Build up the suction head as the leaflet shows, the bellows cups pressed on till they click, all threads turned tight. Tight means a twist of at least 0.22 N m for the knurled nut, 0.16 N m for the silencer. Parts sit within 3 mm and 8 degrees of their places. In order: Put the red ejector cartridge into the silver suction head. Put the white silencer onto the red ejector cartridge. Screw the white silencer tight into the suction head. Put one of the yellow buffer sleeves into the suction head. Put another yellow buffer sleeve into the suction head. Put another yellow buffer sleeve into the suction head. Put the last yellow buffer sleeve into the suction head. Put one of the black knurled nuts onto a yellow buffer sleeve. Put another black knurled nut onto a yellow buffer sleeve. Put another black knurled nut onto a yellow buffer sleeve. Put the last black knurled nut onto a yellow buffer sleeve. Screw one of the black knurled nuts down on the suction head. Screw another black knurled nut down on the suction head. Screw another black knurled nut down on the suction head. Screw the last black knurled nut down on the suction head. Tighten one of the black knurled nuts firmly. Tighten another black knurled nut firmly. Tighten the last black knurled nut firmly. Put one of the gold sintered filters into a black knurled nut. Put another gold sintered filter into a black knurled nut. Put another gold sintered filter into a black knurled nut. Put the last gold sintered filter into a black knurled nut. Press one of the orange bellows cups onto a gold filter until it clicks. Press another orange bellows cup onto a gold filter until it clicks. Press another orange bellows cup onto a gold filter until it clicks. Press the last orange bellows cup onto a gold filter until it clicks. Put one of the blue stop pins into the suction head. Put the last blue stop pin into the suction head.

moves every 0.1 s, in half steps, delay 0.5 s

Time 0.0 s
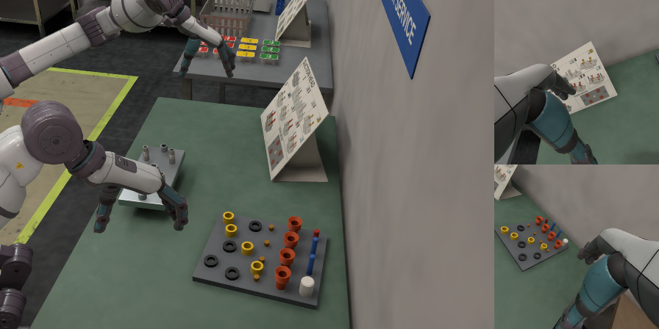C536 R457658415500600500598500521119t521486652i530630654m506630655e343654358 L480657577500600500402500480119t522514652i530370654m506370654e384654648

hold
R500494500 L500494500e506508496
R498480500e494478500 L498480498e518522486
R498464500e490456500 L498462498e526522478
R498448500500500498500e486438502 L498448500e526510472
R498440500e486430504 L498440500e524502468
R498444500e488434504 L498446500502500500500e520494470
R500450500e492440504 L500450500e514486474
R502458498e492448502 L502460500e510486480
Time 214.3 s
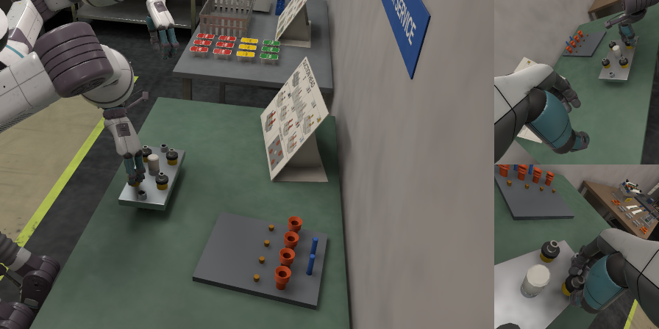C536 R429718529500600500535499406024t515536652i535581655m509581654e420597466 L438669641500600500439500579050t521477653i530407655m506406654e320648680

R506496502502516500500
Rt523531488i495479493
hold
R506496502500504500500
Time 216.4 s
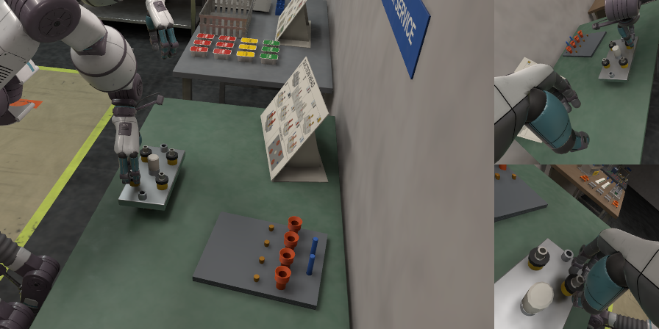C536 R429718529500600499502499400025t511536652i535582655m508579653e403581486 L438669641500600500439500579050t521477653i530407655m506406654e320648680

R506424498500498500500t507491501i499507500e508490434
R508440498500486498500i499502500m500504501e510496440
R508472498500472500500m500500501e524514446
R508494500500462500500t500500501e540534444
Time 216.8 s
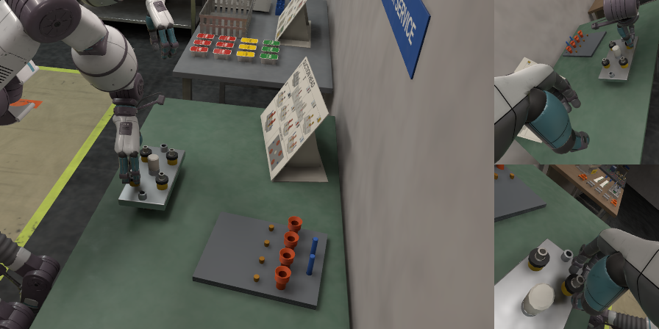C536 R429717529499600499501499400030t512533652i535585655m508582654e403581485 L438669641500600500439500579050t521477653i530407655m506406654e320648680

R510498500500458500500e550546436
R510498498500458500500t501501500e552556434
R510498496500460500500e552562434
R510500496500460500500e550568434
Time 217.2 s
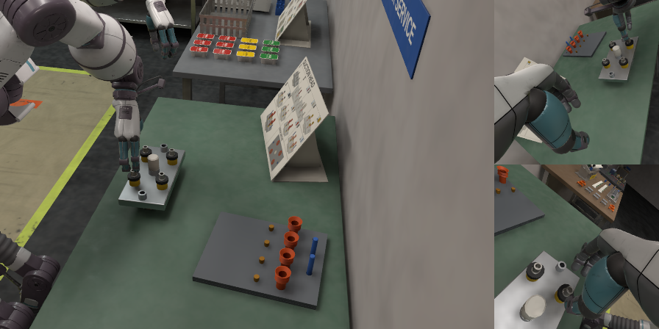C536 R430704529500600500504500400051t521523653i534594655m509594654e404578474 L438668641500600500439500579050t521477653i530407655m506406654e320648680

R512500498500460498500e536554444
R512502500500458498500
R512502500500458500500e514526458
R512500498500460500500e520538450
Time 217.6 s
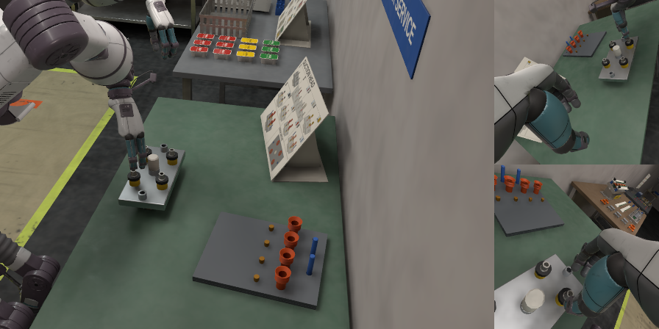C536 R432702529500600500535500406050t521523653i534593655m509593655e416590458 L438669641500600500439500579050t521477653i530407655m506406654e320648680

R514500496500460500500e516534450
R514502496500460500500
R514502498500460500500e508528450
R512500498500460500500e514546442
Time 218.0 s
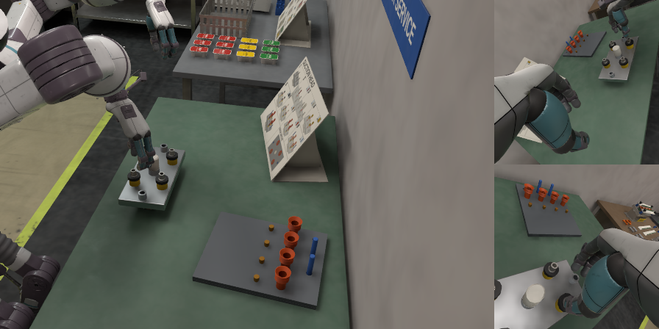C536 R435702528500600500560500420049t522523653i534593655m509593655e421598448 L438669641500600500439500579050t521477653i530407655m506406654e320648680

R514500498502460500500
R514500498502458498500
R514502498502458498500
R512502498500460500500
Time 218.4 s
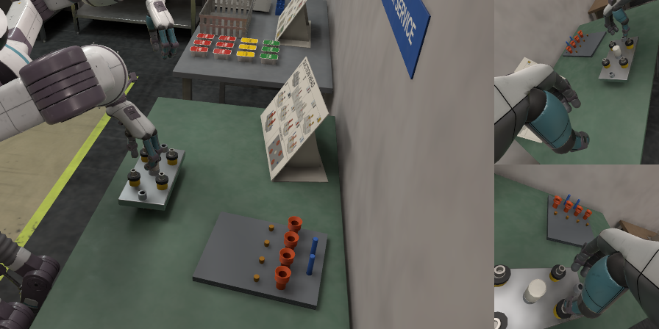C536 R437702528500600499578500437049t522523653i534593655m509593655e423602441 L438669641500600500439500579050t521477653i530407655m506406654e320647680

R512500498500460500500e490512448
R514500498502460500500e486510446
R514500496502460500500e486512444
R514500496502460500500e486516446
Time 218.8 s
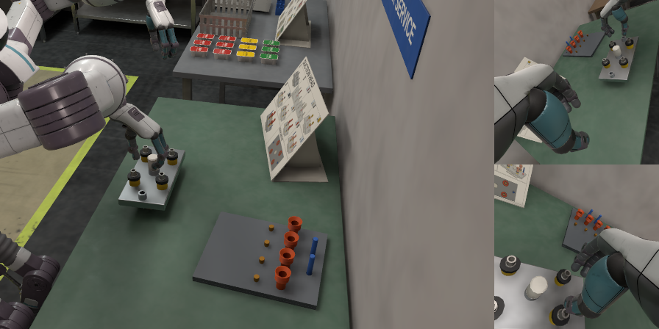C536 R440702528500600500594500466049t522523653i534593655m509593655e424609428 L438669641500600500439500579050t521477653i530407655m506406654e320648680

R512500498502458500500e486518446
R512502498500458502500
R512502498500460502500
R512504498502460502500
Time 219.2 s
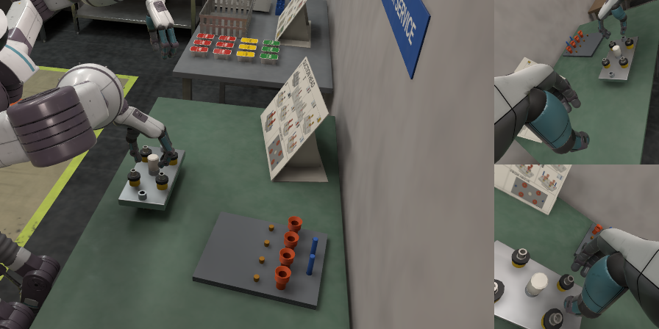C536 R443702527500600499599499490049t522523653i534593655m509593655e422611421 L438669641500600500439500579050t521477653i530407655m506406654e320648680

R510504498502460500500e486522452
R510504498502460500500e484516456
R508502498502462500500
R508506498502468502500
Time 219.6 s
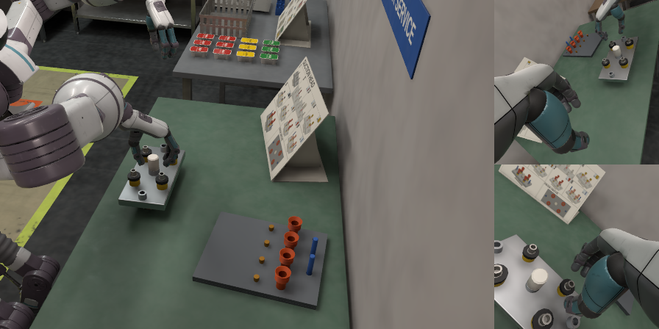C536 R445703527500600499597500522049t522523653i534593655m509593655e419615409 L438669641500600500439500579050t521477653i530407655m506406654e320647680

R508510498502476502500
R510524498500486502500
R510538498
R506548500500500500500e514528506
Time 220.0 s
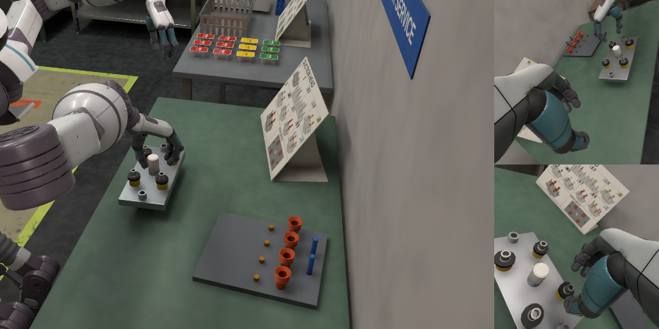C536 R448703527501600499587500549049t522523653i534593655m509593655e417619401 L438669641500600500439500579050t521477653i530407655m506406654e320648680

R504548500e512524504
R500544502
R500536500
R500520500
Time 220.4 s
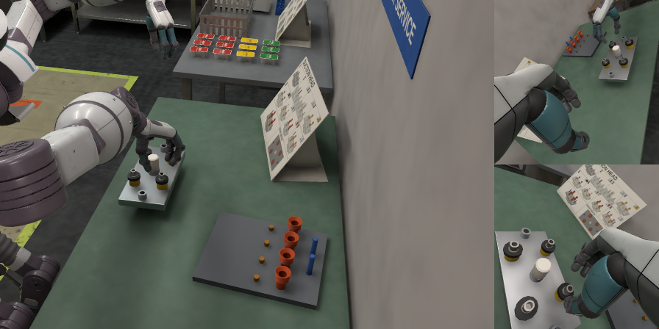C536 R449705526500600500579500561049t522523653i534593655m509593655e416622398 L438669641500600500439500579050t521477653i530407655m506406654e320648680

hold
hold
hold
R500500500
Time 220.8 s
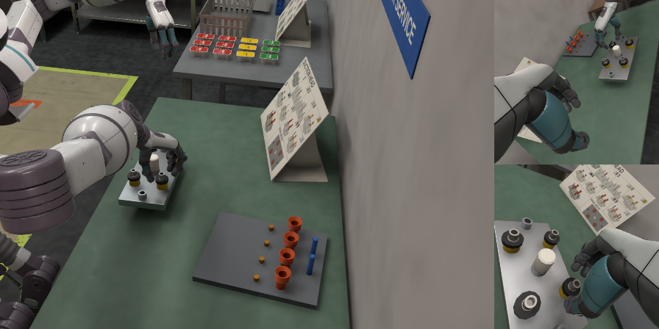C536 R450715526500600500579500561049t522523653i534593655m509593655e419628399 L438669641500600500439500579050t521477653i530407655m506406654e320648680

hold
R500502500
hold
hold
hold
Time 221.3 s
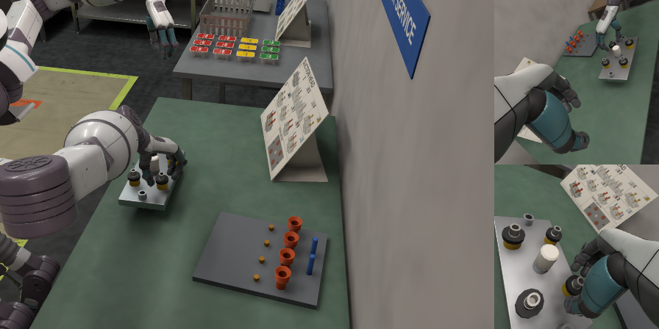C536 R450717526500600500579500561049t522523653i534593655m509593655e420630399 L438669641500600500439500579050t521477653i530407655m506406654e320648680

R498500500t500503500i500496500m500496500
R496500498t500504500i500494500m500495500
Rt500504500i500494500m500494500
Rt500504500i500494500m500494500
Rt500504500i500494500m500494500
Ri500494500m500494500
Rt500504500i500494500m500494500
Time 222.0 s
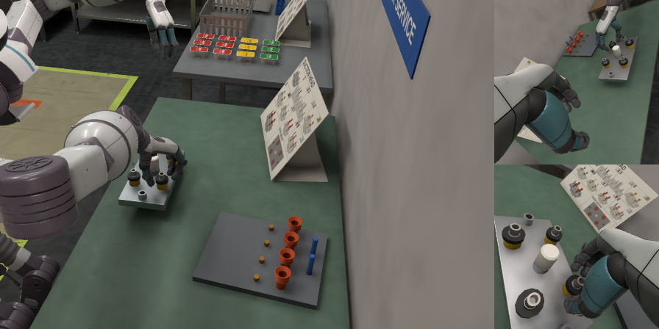C536 R450718526500600500579500561047t522524653i534591655m509591655e420630399 L438669641500600500439500579050t521477653i530407655m506406654e320648680

Rt500504500i500499499m500500499
Rt499504500i500500499
R498500500500504500500t500506499i499495499m500495498
R500500500500528500500t501517496i498488498m500488497
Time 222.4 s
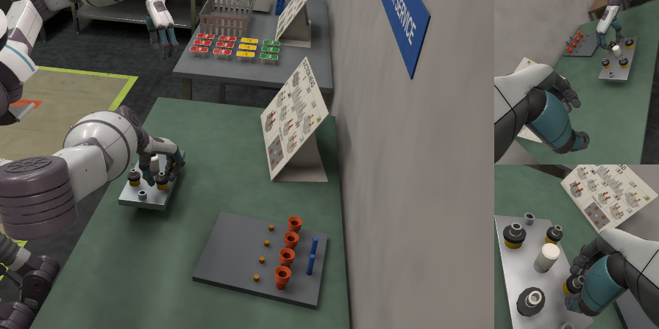C536 R449718526500600500579500561035t522529653i534584655m509584655e420630399 L438669641500600500439500579050t521477653i530407655m506406654e320648680

R500500500500556500500t503527491i498482495m499482494e522496542
R500500500500572500500t503530490i498481494m499482493
R498500500500574498500t504531490i497481494m499481493e530484570
R498498498500574498500i497483495
